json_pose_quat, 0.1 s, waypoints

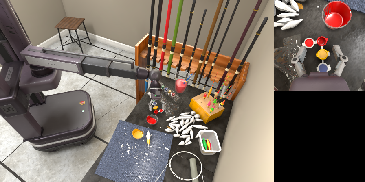R 694 -505 13, -11 -67 -73, -99 17 0, 60. Camera 428 -1068 841, 17 65 -74, 97 -26 -1
{"arm": {"position": [0.694, -0.505, 0.013], "rotation": [0.280, 0.600, -0.711, 0.236], "gripper": 0.060}}

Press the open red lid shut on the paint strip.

{"arm": {"position": [0.693, -0.509, 0.010], "rotation": [0.277, 0.601, -0.712, 0.234]}}
